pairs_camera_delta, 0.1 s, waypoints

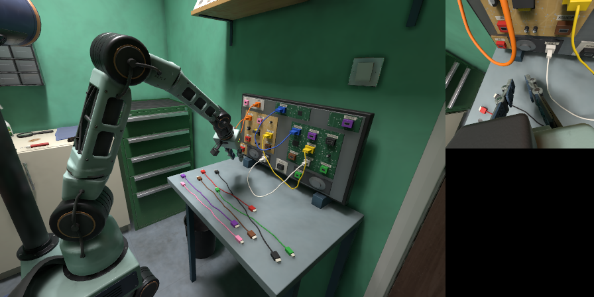R 63 36 928, 28 51 82, 89 19 -42, 30. Base. Camera 488, 2 -93 -37

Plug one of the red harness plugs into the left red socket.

position x=-49 y=-5 z=+8 rotation rx=+0.5 ry=-20.4 rz=-8.0 | base forward=+0 left=+0 turn_left=+0.0
